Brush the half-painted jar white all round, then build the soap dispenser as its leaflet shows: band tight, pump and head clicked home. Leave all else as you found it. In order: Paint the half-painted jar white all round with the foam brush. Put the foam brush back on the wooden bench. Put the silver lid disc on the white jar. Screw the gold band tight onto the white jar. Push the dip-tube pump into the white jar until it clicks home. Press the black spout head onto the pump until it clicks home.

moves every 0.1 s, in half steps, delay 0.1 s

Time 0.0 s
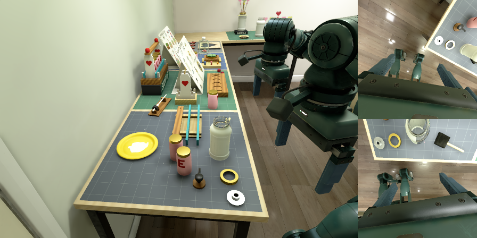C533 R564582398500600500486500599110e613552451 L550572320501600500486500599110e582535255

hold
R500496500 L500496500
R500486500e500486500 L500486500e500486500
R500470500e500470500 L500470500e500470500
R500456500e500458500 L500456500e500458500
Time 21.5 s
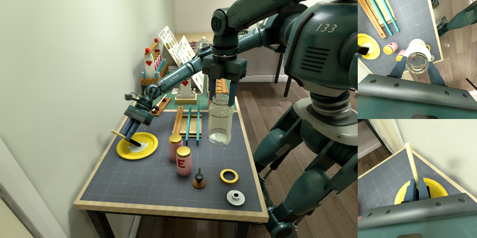C533 R440623410451558435420500560009e530570483 L527574388500600500575500434054e563491329

hold
hold
hold
R503480500499500498500 L499498498
R508458501496500498500 L496500498
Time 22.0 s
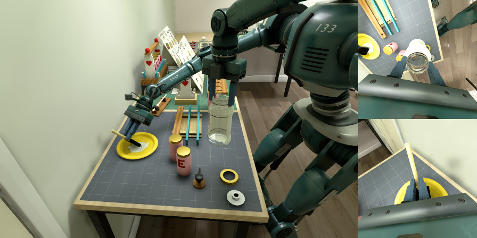C533 R441620410451557435420500560009e530569484 L526574388500600500575500434054e563491329

R526432509487498495500
R545420515476498490500
R557414519468498486500
R564420514467498484500
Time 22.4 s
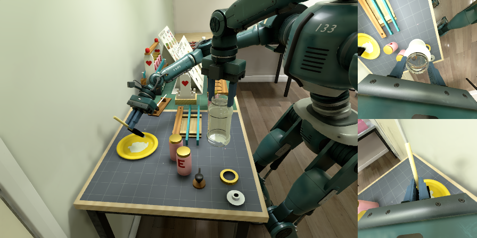C533 R450604413456549425420517558009e532564499 L526574388500600500575500434054e563491329

R566430510466498482500
R565436506464500484500
R561442504464502484500
R560446502466504482500
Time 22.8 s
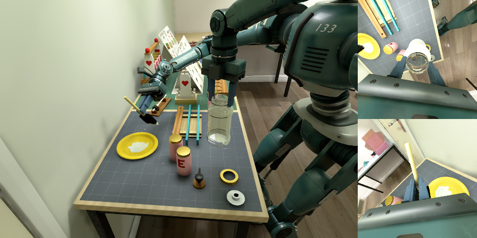C533 R461593415460536416424537553009e540564512 L526574388500600500575500434054e563491329

R558450503465506481500
R554454504466508482500
R551460503467510481500
R550464502467510481500
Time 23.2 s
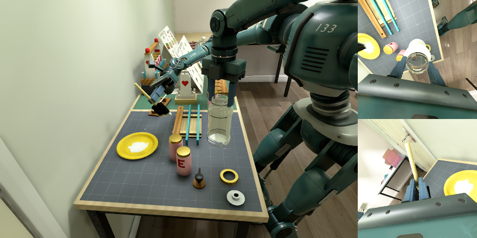C533 R473583416459521411433559545009e547565520 L526574388500600500575500434054e563491329

R547468501469510483500e532506529
R544474504469512483500e533508526
R543482502470514482500
R540486501470516482500
